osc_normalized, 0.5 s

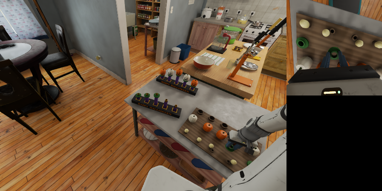R 462 -155 70, 0 -1 -100, -7 100 -1, 27. Base. Camera -4 188 745, 63 33 -71, 46 -89 0

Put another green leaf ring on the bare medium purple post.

[0.190, 0.667, 0.238, 0.000, 0.000, 0.000, 1.00, 0.000, 0.000, 0.000]
